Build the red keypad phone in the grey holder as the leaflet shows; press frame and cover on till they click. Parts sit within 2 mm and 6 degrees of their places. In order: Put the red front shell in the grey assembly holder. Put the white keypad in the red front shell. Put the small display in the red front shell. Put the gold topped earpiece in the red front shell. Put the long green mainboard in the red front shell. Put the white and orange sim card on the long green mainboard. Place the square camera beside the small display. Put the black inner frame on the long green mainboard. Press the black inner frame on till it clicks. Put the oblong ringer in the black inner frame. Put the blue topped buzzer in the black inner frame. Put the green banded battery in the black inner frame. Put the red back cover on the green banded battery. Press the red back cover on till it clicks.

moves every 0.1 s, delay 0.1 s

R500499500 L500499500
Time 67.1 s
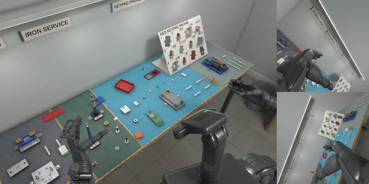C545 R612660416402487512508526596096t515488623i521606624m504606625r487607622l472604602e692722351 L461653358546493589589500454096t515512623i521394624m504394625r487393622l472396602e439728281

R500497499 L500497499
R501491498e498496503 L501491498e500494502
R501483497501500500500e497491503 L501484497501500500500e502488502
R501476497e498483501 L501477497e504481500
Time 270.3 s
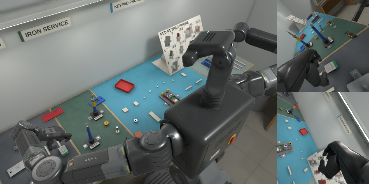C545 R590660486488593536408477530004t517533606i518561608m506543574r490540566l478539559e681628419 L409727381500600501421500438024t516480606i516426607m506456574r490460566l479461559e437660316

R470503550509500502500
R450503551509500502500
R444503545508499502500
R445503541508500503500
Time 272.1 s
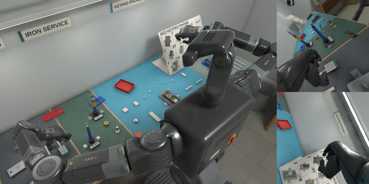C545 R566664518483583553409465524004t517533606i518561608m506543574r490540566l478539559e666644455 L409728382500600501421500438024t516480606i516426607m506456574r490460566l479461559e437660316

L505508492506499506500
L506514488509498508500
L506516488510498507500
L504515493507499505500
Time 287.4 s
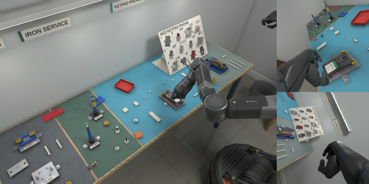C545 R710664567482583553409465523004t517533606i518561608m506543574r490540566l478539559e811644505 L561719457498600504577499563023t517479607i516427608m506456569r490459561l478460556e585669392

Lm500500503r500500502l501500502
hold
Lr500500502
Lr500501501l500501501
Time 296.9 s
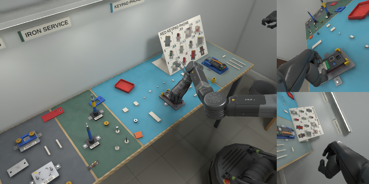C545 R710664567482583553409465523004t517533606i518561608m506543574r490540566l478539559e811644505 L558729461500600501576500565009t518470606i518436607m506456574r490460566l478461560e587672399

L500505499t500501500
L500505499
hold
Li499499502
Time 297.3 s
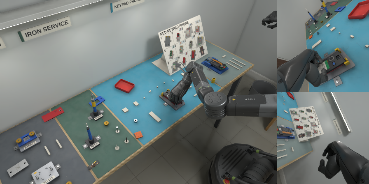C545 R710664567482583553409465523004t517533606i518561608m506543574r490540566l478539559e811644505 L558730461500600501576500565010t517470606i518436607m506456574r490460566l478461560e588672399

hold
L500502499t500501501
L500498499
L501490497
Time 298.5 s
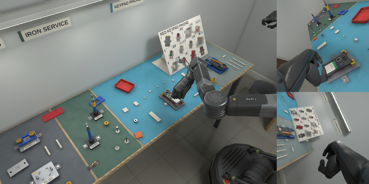C545 R710664567482583553409465523004t517533606i518561608m506543574r490540566l478539559e811644505 L560720458500600500576500565010t517470606i517435608m506456574r490460566l478461560e585667396

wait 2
L499488504501502502500t499506500i499494500e498490501
L499476509503506504500t499512502i499489500e496481500
L499461514507514510500t498515503i498486502e494476492
L500456515509521514500
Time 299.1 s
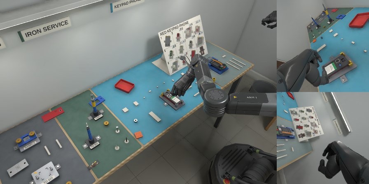C545 R710664567482583553409465523004t517533606i518561608m506543574r490540566l478539559e811644505 L560714460497600503579501561022t517479608i517427608m506456574r490460566l478461560e584663396

L500453515511525519500
L500454514510526521500
L500456514509526523500
L500457515508526523500
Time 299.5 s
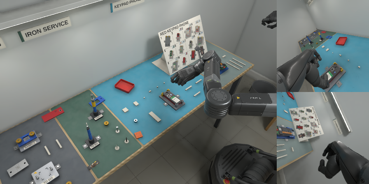C545 R710664567482583553409465523004t517533606i518561608m506543574r490540566l478539559e811644505 L559696467476595521593517533033t515486610i515420610m506456574r490460566l478461560e582656388

L500455516506524524500
L499456516505521523500
L499461514503514517500
L499471511502508509500
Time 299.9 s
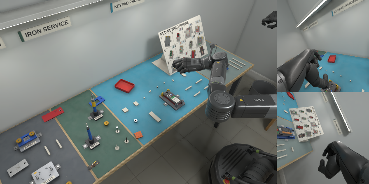C545 R710664567482583553409465523004t517533606i518561608m506543574r490540566l478539559e811644505 L559679474457582539590544506033t515487610i515420610m506456574r490460566l478461560e581653381

L499483506501503504500
L499493502
hold
hold
B500501500
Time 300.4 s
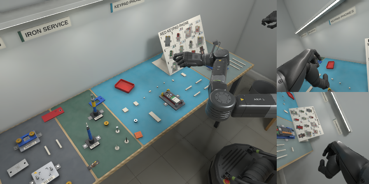C545 R710664567482583553409465523004t517533606i518561608m506543574r490540566l478539559e811644505 L558673477454579541587549503033t515487610i515420610m506456574r490460566l478461560e581651381

B502505500
B504512500
B506518500
B508524500
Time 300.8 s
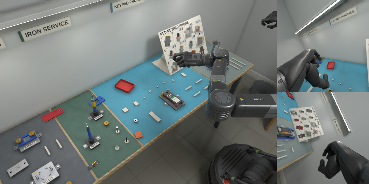C545 R709664566482583553409465523004t517533606i518561608m506543574r490540566l478539559e809644504 L557672476454579541587549503033t515487610i515420610m506456574r490460566l478461560e579651380

B510530501
B511536501
B513541500
B515546500
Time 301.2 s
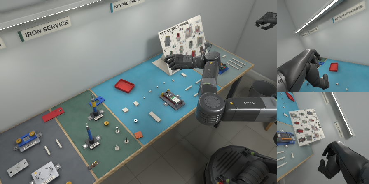C545 R696664561482583553409465523004t517533606i518561608m506543574r490540566l478539559e797644500 L544673471454579541587549503033t515487610i515420610m506456574r490460566l478461560e568651375

B517550500
B518555501
B519559501
B520564501
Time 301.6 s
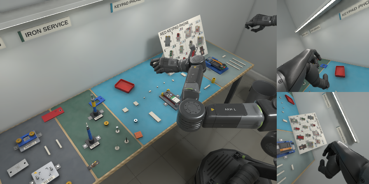C545 R676664553482583553409465523004t517533606i518561608m506543574r490540566l478539559e777644492 L524673463454579541587549503033t515487610i515420610m506456574r490460566l478461560e548651367

B521566500
B522568500
B523570501
B523572501
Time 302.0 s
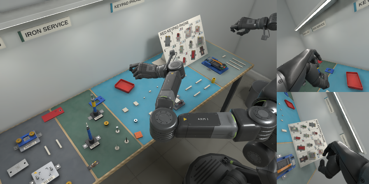C545 R649664542482583553409465523004t517533606i518561608m506543574r490540566l478539559e751644481 L498673452454579541587549503033t515487610i515420610m506456574r490460566l478461560e521651356

B523572501
B524573500
B524573501
B523571501
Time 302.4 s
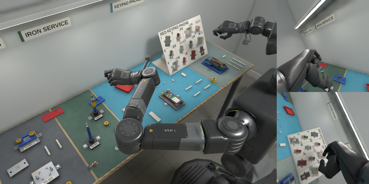C545 R620664531482583553409465522004t517533606i518561608m506543574r490540566l478539559e721644470 L468673440454579541587549503033t515487610i515420610m506456574r490460566l478461560e492651344

B523571501
B523570500
B522567500
B520564501
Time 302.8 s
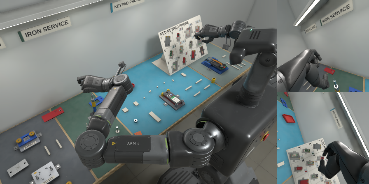C545 R590664519482583553409465522004t517533606i518561608m506543574r490540566l478539559e692644458 L439673428454579541587549504033t515487610i515420610m506456574r490460566l478461560e463651332

B519560501
B518556501
B517552500
B516549500
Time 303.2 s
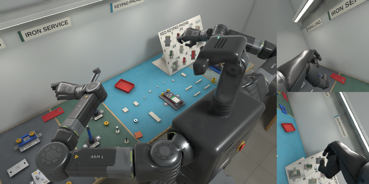C545 R565664509482583553409466522004t517533606i518561608m506543574r490540566l478539559e667644448 L414673417454579541587549504033t515487610i515420610m506456574r490460566l478461560e439651322

B514543500
B512537501
B510532501
B509527500
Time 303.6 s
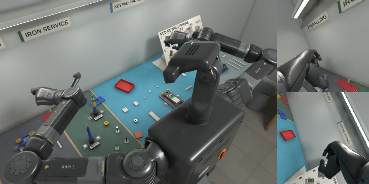C545 R547664501482583553409466522004t517533606i518561608m506543574r490540566l478539559e649644441 L396673409454579541587549504033t515487610i515420610m506456574r490460566l478461560e421651314

B507520500
B505514500
B502508500
hold
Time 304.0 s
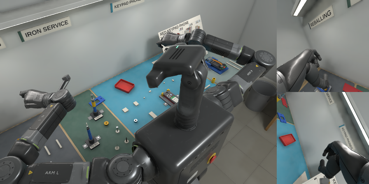C545 R538664498482583553409466522004t517533606i518561608m506543574r490540566l478539559e640644437 L387673406454579541587549504033t515487610i515420610m506456574r490460566l478461560e412651311

hold
hold
hold
hold
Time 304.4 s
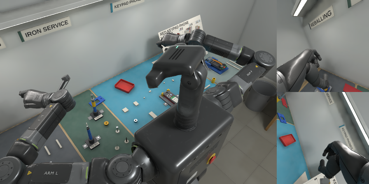C545 R538664497481583553409465522004t517533606i518561608m506543574r490540566l478539559e640644437 L387673406454579541587549504033t515487610i515420610m506456574r490460566l478461560e411651310

hold
hold
hold
L499511504498502500500
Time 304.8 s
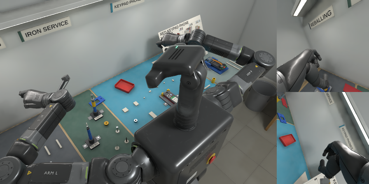C545 R538664497481583553409465522004t517533606i518561608m506543574r490540566l478539559e640644437 L387673406454579541587549504033t515487610i515420610m506456574r490460566l478461560e411651310

L497524510494505499500
L495540516487511496500
L494548521481518494500e500504508
L494552522477523492500
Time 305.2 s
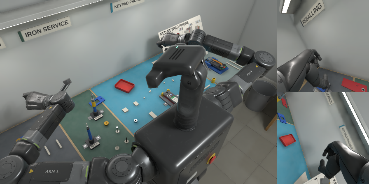C545 R538664497481583553409465522004t517533606i518561608m506543574r490540566l478539559e639644437 L386684410460585535588546490033t515487610i515420610m506456574r490460566l478461560e411653312

L493550522476526490500
L493549522477528488500
L493549522479528487500
L493551524482528487500e504504532
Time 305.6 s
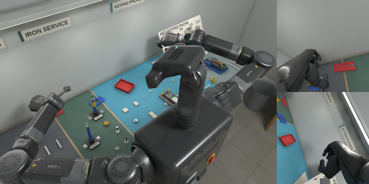C545 R538664498481583553409465522004t517533606i518561608m506543574r490540566l478539559e639644437 L384704418482597516582524448033t515487610i515420610m506456574r490460566l478461560e411654317

L493550525485525487500
L494540522491518491500
L496528518496510495500
L498514510499504498500
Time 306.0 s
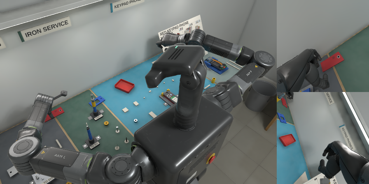C545 R538664498481583553409465522004t517533606i518561608m506543574r490540566l478539559e639644437 L382723427499600501565501424033t515487610i515420610m506456574r490460566l478461560e414658331

hold
hold
L500499498
hold
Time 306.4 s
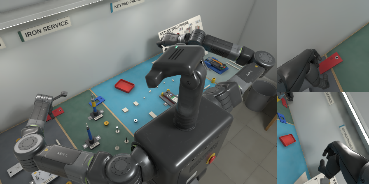C545 R538664498481583553409465522004t517533606i518561608m506543574r490540566l478539559e640644437 L382725429500600500564500423033t515487610i515420610m506456574r490460566l478461560e415660335

hold
hold
L499505504
L498512509
L498520514
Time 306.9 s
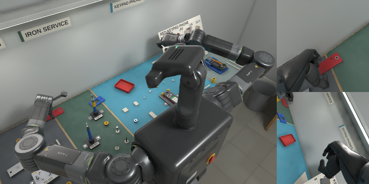C545 R538664498481583553409465522004t517533606i518561608m506543574r490540566l478539559e639644437 L382726430500600500564500423033t515487610i515420610m506456574r490460566l478461560e416660335

L497522515
L498520510
L499515504
L498510501
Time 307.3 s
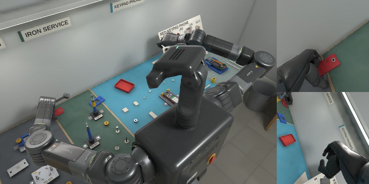C545 R538664497481583553409465522004t517533606i518561608m506543574r490540566l478539559e639644437 L381734434499600501564501423032t515487610i516423610m506456574r490460566l478461560e419665342

Li500496500
hold
Li499494501
hold
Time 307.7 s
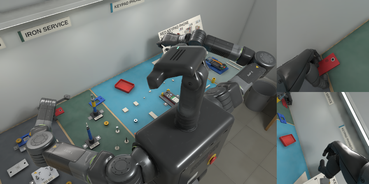C545 R538664497481583553409465522004t517533606i518561608m506543574r490540566l478539559e639644437 L381735434498600502564503423032t515487610i516423609m506456574r490460566l478461560e420666342

L498503501t501495497i501501498
Li501502498
hold
Lt500496499i500504500
Lt500500499i501505501
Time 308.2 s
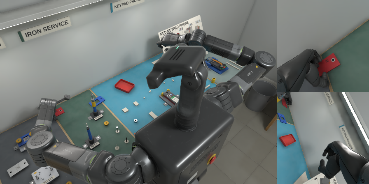C545 R538664497481583553409465522004t517533606i518561608m506543574r490540566l478539559e639644437 L381736434498600502564503423025t516482607i517427607m506456574r490460566l478461560e420667342

hold
Lt500501500i500504501
Li500505500
hold
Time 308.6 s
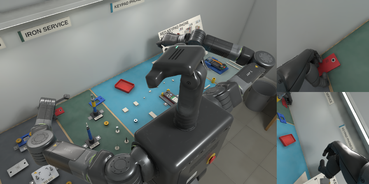C545 R538664498481583553409465522004t517533606i518561608m506543574r490540566l478539559e639644437 L381736435499600501564501423023t516482606i517433607m506456574r490460566l478461560e420666343

Li500504501
Li500504501
hold
Li500504501
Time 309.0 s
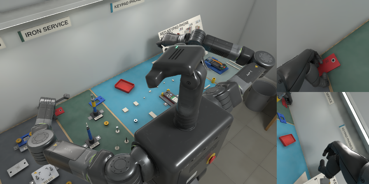C545 R538664498481583553409465522004t517533606i518561608m506543574r490540566l478539559e639644437 L381736435500600501564501423020t516483607i518438607m506456574r490460566l478461560e420666344

Li500504501
Li500504501
Li500504501
Li501504500
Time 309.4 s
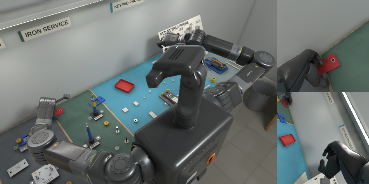C545 R538664498481583553409465522004t517533606i518561608m506543574r490540566l478539559e639644437 L381736435500600501564501423018t516483607i519444608m506456574r490460566l478461560e420666344

Li501505500
Lt500497499i500501499r500500499l500500499
Lt500494499i500502498m500500497r500500497l501500497
Lt500492498i500503497
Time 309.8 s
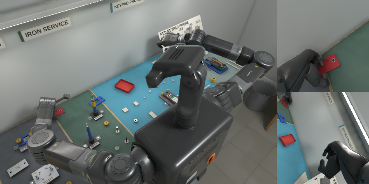C545 R538664498481583553409465522004t517533606i518561608m506543574r490540566l478539559e639644437 L381736435500600501564501423015t516482607i519448607m506456574r490460566l478461560e420666344

Lm500500497r500500497l501499497
Lt501494499i501505499m500500497r500500497l501500497
Lm500500497r500500497l501500498
L500498499t501496500i501504500m500500497r500500497l500500498
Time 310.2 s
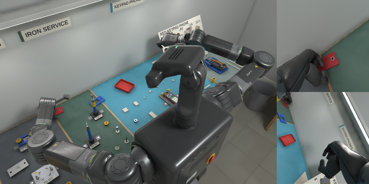C545 R538664498481583553409465522004t517533606i518561608m506543574r490540566l478539559e639644437 L381736435500600500564500423005t516474605i520451604m506456570r490460562l479460556e420667344

Lt501494499m500500497r500500497l500500498
Lt501494499m500500497l500500498
Lt500498501i498494503m500500507r500500507l500500506
Lt500497502
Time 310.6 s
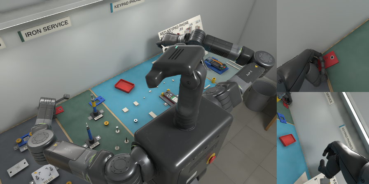C545 R538664498481583553409465522004t517533606i518561608m506543574r490540566l478539559e639644437 L381736435500600500564500423000t518467604i521455605m506456566r490460559l479461553e420666344

Lt500496501l500500505
Lt500496501
L500499499t500496500
L498492498t500495500
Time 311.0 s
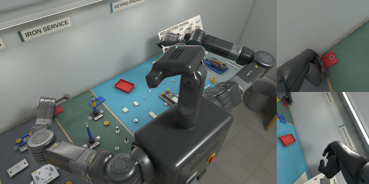C545 R538664498481583553409465522004t517533606i518561608m506543574r490540566l478539559e639644437 L381736435500600500564500423000t518463606i519450607m506456574r490460566l479461560e420666344

L497482497t500495500
L494473494t500498500
L492472492t501498498i501503498r500500499l500500499
L493479492t501495497i501506497m500500497r500500497l500500497
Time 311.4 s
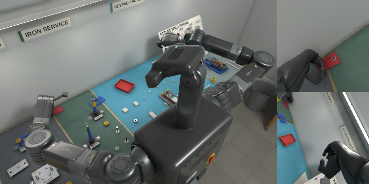C545 R538664498481583553409465522004t517533606i518561608m506543574r490540566l478539559e639644437 L380730434500600500564500423000t517460607i519448608m506456574r490460566l479461560e419664342

Lt501493496i501508496l501500497
Lm500500497r500500497
Lm500500497r500500497l501499498
Lt501496498i501503498m500500497r500500497l501500498
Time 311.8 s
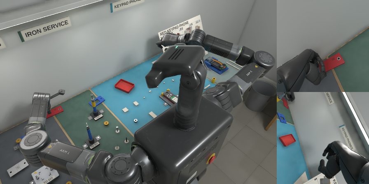C545 R538664498481583553409465522004t517533606i518561608m506543574r490540566l478539559e639644437 L378725432500600500564500423000t518460606i519450607m507456571r491460563l479461556e418662340

L500498499t500498499i500501499m500500497r500500497l500500498
Lt500499499m500500497r499499498l500499498
Li500501499
Lm499500500r499498500l500499500
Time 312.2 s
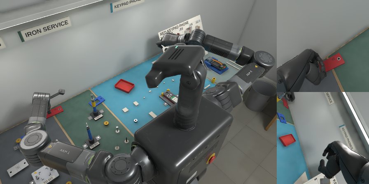C545 R538664498481583553409465522004t517533606i518561608m506543574r490540566l478539559e639644437 L378725432500600500564500423000t517461606i519449607m507456567r490460559l479460554e418662340

Lm500500501r500499501l500500501
hold
Lt501498499i500500501m500500501
Lt514492501i498486509m500503507r500500502
Lt534479497i498455514m498488541r500502522l501503507
Lt541465487i502424498m496441557r496475554l497494534
Lt530456475i506431484m498396527r491422550l488458548
